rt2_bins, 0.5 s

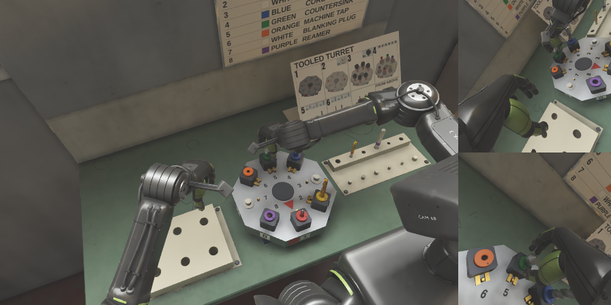R 532 76 149, 9 0 -100, 100 0 9, 36, tips 15 21 125, 24 72 126, 6 72 126, -10 42 59, -22 40 53. L 380 313 276, 0 0 -100, -86 51 0, 58, tips 15 -10 125, 24 -83 126, 6 -83 125, -10 -40 66, -21 -40 59. Base. Camera -42 339 929, 61 -15 -78, -34 -93 -10

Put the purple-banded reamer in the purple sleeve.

0 126 116 176 128 128 128 161 128 129 128 128 127 128 128 128 128 128 126 132 128 127 131 128 128 128 128 128 128 101 128 128 128 128 128 128 128 128 128 128 128 128 128 128 128 128 128 128
